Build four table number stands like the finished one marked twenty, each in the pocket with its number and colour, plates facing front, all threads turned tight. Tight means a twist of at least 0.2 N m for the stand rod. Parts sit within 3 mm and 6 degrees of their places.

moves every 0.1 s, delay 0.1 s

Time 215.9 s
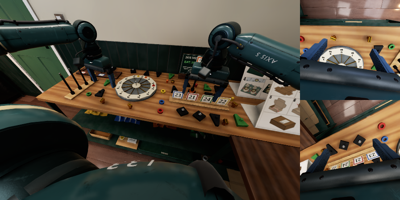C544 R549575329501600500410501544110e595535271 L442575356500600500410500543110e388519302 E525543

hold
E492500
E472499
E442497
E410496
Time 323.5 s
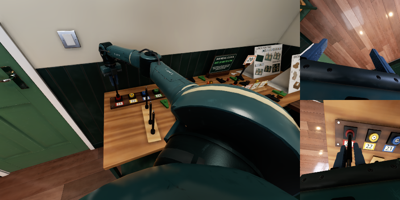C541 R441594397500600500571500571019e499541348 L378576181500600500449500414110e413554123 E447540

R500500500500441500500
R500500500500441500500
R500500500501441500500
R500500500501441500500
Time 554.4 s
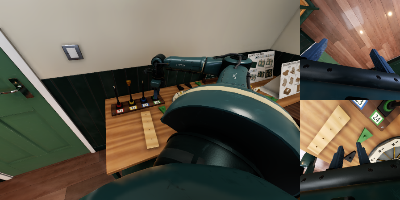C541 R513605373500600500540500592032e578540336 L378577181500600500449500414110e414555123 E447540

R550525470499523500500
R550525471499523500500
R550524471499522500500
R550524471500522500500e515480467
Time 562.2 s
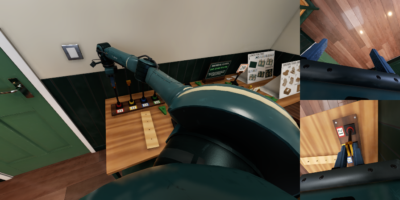C541 R439594396500600500468500595015e495547346 L378577181500600500449500414110e413555123 E447540

hold
R500500500500500500530
hold
hold
hold
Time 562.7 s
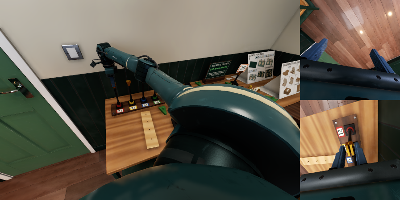C541 R439594396500600500468500595029e495547346 L378577181500600500449500414110e413555123 E447540

hold
hold
hold
R500499500
R501491500
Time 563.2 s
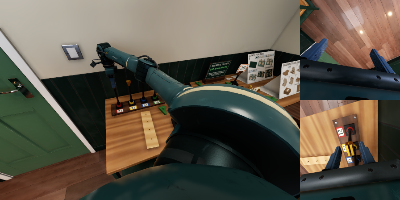C541 R439594396500600500468500595045e495547346 L378577181500600500449500414110e413555123 E447540

R503478500
R515471503500499500500
R535472506500496499500
R550477510501493498500
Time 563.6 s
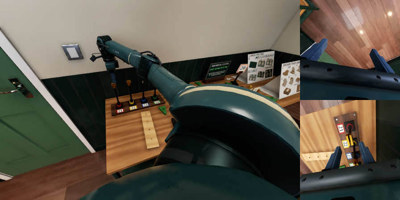C541 R443585397500600500467500594045e498544348 L378577181500600500449500414110e414555123 E447540

R557481511501491497500
R557483510501490497500
R556484510501490497500
R557484511502490497500
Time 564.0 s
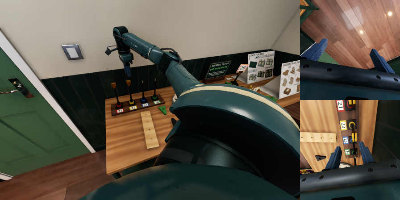C541 R468576401504600503454499589045e519543353 L378577181500600500449500414110e414555123 E447540

R557484511502491497500
R556484510502491497500
R553485510502491497500
R545487509501492497500
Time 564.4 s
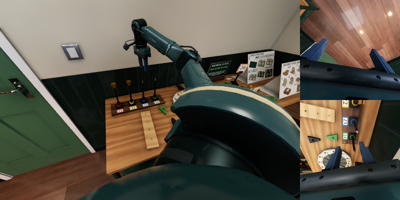C541 R493569405508600507442499581045e538541353 L378577181500600500449500414110e413555123 E447540

R533491507501495498500
R520495504501497498500
R508498501
hold
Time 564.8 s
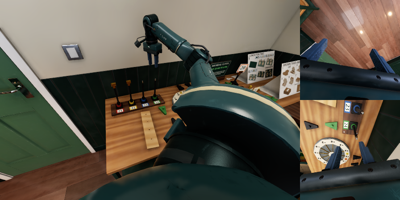C541 R505566407510599508436500577045e547540352 L378577181500600500449500414110e413555123 E447540

hold
hold
B498497499
B495491498
B491485496
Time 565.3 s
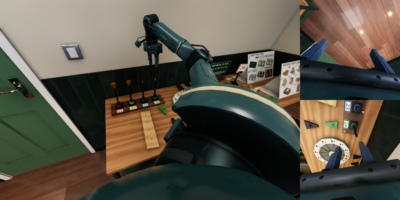C541 R505566407510599508436500577045e547540352 L378577181500600500449500414110e414555123 E447540

B487479495
B484475493
B482471492
B480468492
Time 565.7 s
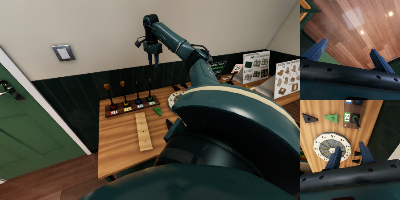C541 R505566407510599508436500577045e547540352 L378577181500600500449500414110e414555123 E447540

B479466491
B479465491
B479466491
B480468492
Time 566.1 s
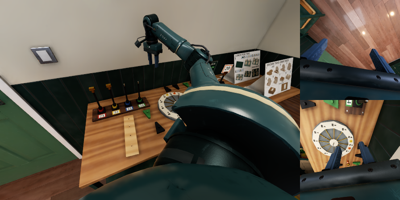C541 R505566407510599508436500577045e547540352 L378577181500600500449500414110e413555123 E447540

B481470492
B484473493
B486477494
B489483495
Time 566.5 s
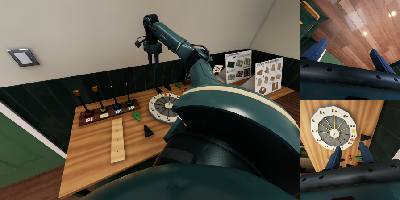C541 R505566407510599508436500577045e547540352 L378577181499600500449500414110e413555123 E447540

B493489497
B497494498
B499497499
B497494498
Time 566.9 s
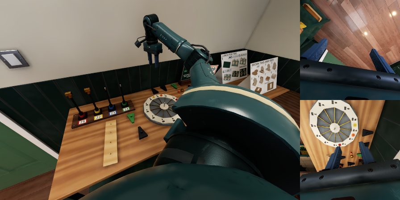C541 R505566407510599508436500577045e547540352 L378577181499600500449500414110e413555123 E447540

B493488497
B490481496
B488476494
B486472493
